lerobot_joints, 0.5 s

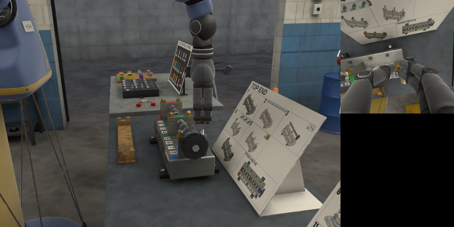R joints 119 54 -131 101 -70 13 -126, 753 -467 209, 1 0 -100, -19 -98 -1, 4, tips 0 -14 176, 15 13 177, -15 12 178. Torso joints 743. Base. Camera 561 -1335 513, 10 94 -31, 99 -11 -2
{"j1.pos": 119.0, "j2.pos": 53.8, "j3.pos": -130.7, "j4.pos": 100.9, "j5.pos": -70.2, "j6.pos": 12.7, "j7.pos": -125.5, "grip.pos": 3, "thumb_x.pos": 0.0, "thumb_y.pos": -14.1, "thumb_z.pos": 175.6, "index_x.pos": 15.2, "index_y.pos": 12.9, "index_z.pos": 177.2, "middle_x.pos": -15.2, "middle_y.pos": 12.0, "middle_z.pos": 177.6, "t1.pos": 743.0, "forward.pos": 0.0, "left.pos": 0.0, "turn_left.pos": 0.0}

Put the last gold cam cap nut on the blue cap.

{"j1.pos": 119.0, "j2.pos": 54.2, "j3.pos": -131.4, "j4.pos": 100.8, "j5.pos": -69.9, "j6.pos": 12.4, "j7.pos": -128.2, "grip.pos": 0, "thumb_x.pos": 0.0, "thumb_y.pos": -8.8, "thumb_z.pos": 173.6, "index_x.pos": 15.2, "index_y.pos": 8.2, "index_z.pos": 175.4, "middle_x.pos": -15.2, "middle_y.pos": 8.1, "middle_z.pos": 176.0, "t1.pos": 742.9, "forward.pos": 0.0, "left.pos": 0.0, "turn_left.pos": 0.0}
